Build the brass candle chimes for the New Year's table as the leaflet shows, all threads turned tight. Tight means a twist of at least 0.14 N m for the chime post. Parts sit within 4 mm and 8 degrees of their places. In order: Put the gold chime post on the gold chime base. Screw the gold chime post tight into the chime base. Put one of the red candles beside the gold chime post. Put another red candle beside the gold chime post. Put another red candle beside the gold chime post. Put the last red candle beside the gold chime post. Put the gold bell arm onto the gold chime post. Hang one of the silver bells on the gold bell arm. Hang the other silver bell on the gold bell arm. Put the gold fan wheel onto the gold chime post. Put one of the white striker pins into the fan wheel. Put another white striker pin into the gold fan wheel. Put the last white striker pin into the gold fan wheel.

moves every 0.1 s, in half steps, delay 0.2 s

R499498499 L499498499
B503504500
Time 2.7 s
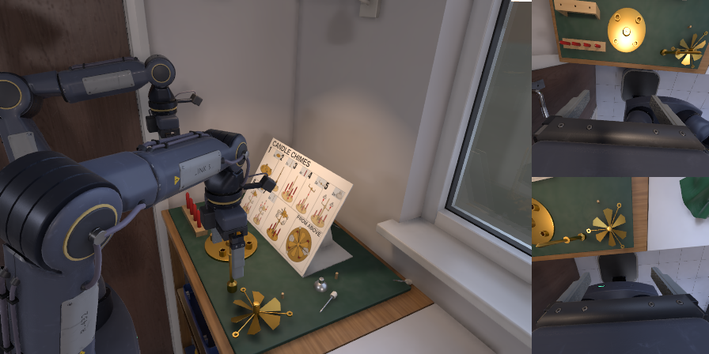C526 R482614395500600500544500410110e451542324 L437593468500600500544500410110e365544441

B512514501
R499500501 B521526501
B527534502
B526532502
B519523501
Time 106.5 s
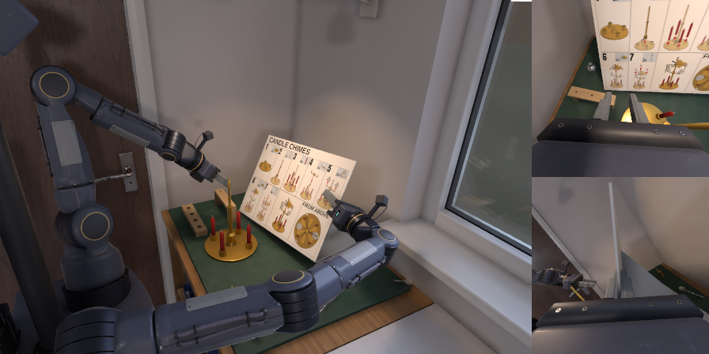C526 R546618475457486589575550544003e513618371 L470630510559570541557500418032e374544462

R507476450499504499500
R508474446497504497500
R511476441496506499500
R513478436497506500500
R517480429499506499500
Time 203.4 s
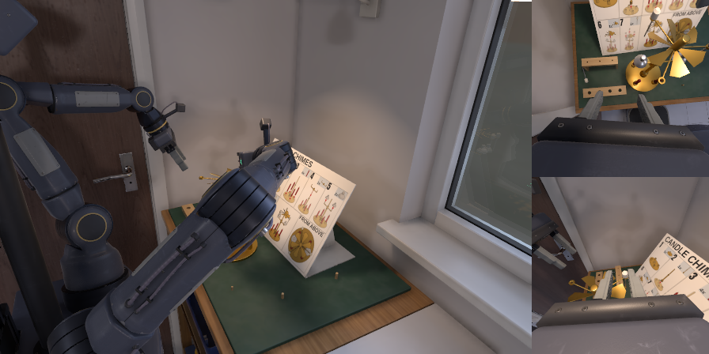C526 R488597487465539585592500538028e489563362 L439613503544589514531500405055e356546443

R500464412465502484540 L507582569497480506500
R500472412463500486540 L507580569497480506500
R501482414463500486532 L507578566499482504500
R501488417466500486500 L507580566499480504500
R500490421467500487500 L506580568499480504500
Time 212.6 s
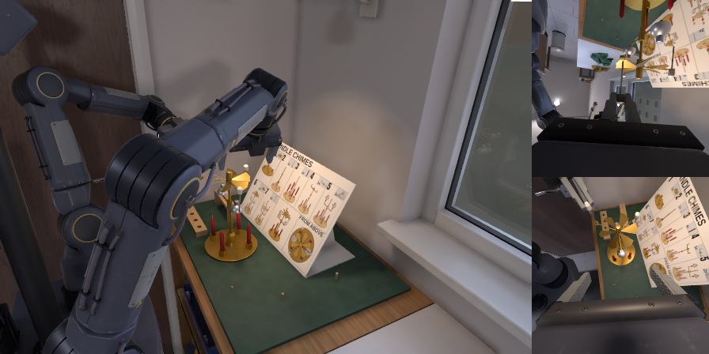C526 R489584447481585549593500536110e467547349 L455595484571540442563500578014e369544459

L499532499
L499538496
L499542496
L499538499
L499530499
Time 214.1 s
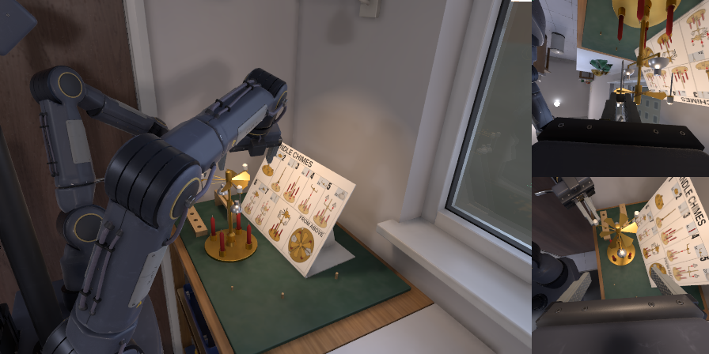C526 R489584447481585549593500536110e467547349 L455612484572539442563500578014e376545464

hold
hold
hold
hold
hold
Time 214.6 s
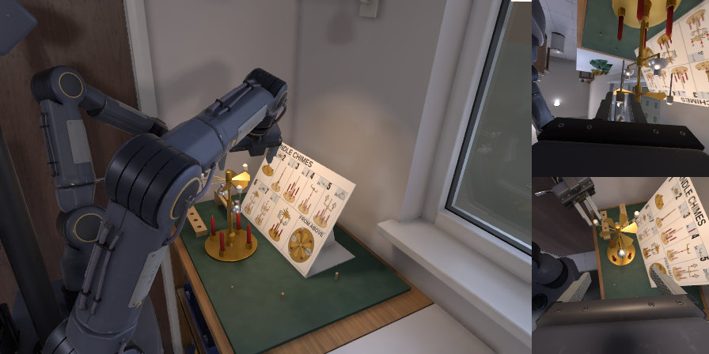C526 R489584447481585549593500536110e467547349 L455612484572539442563500578027e376545465

hold
L490484504
L482464510500500500533
L477440514
L482422513
L489408506
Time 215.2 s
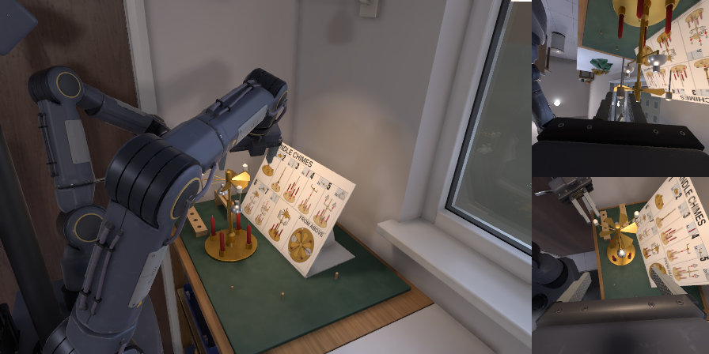C526 R489585447481585549593500536110e467547349 L453609486572539442563500578027e375545463

L494404500
L499424496
L500446497501500499500
L500474497
hold
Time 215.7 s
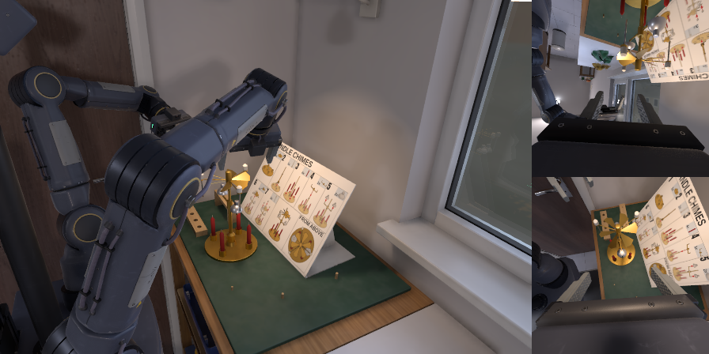C526 R489584447481585549593500536110e467547349 L450587488572539442563500578060e367544457

hold
L497498497
hold
L499498499
hold
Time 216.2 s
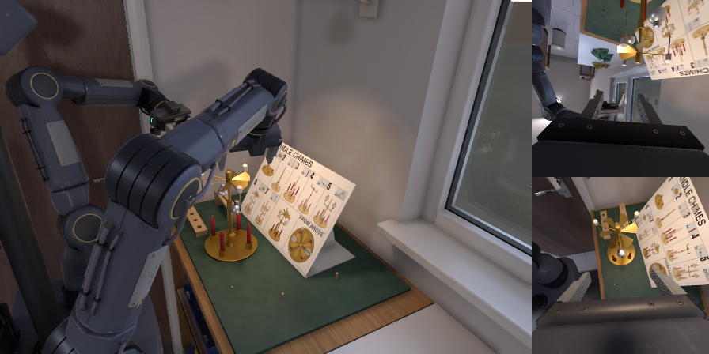C526 R489584447481585549593500536110e467547349 L451584487572539442563499578060e367544457

hold
hold
hold
hold
hold
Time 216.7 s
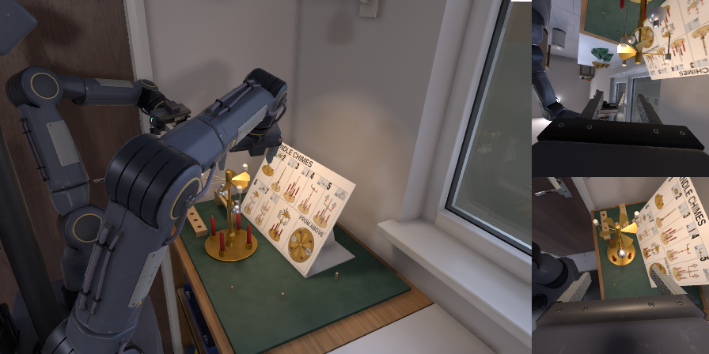C526 R489584447481585549593500536110e467547349 L451584488572539442563499578060e367544457

hold
hold
hold
hold
hold
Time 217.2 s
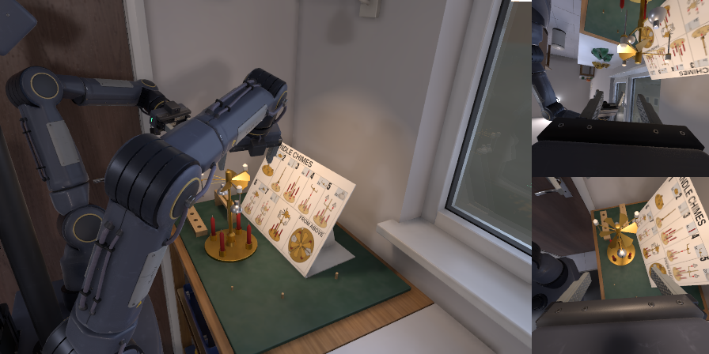C526 R489584447481585549593500536110e467547349 L451584488572539442563499578060e367544457

done
